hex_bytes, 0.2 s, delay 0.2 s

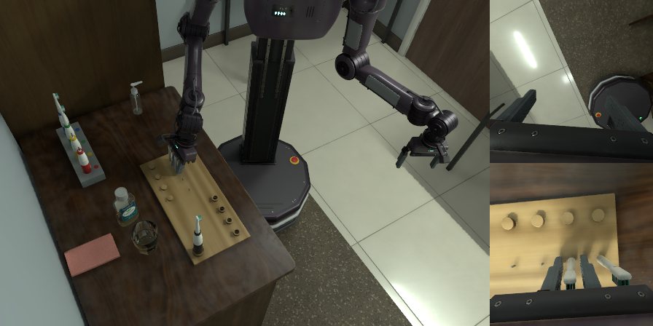R -149 1229 875, -24 96 -14, -51 0 86, 26. L 661 1150 870, 0 100 0, -100 0 -4, 110. Base. Camera 1256, 6 80 59, 100 -7 0

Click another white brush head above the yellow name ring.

800800800800800800F91800800800800800800000800800800
